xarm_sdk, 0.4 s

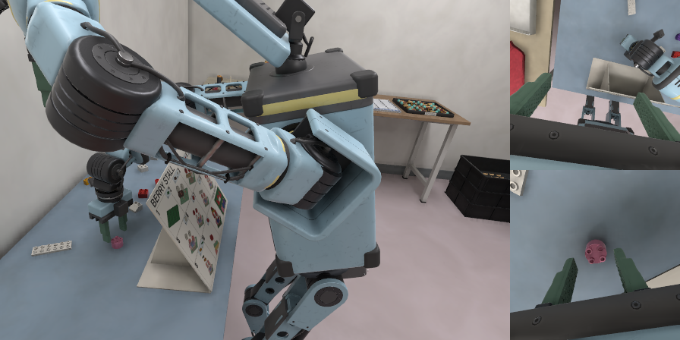R 497 27 50, 0 1 -100, -38 -92 -1, 50. L 465 180 501, 0 0 -100, 2 -100 0, 110. Base. Camera 128 744 681, -1 -88 -47, -99 -4 9
right.set_servo_cartesian([496.9, 27.4, 50.4, -179.5, -0.1, -22.6])
right.set_gripper_position(384)
left.set_servo_cartesian([464.6, 180.1, 501.0, -180.0, 0.1, 1.1])
left.set_gripper_position(850)
base.move(0.0, 0.0, 0.0)

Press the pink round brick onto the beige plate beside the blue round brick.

right.set_servo_cartesian([496.3, 26.4, 46.8, -179.5, -0.1, -22.7])
left.set_servo_cartesian([464.4, 179.9, 501.2, -180.0, 0.1, 1.1])
base.move(-0.1, -0.1, 0.0)
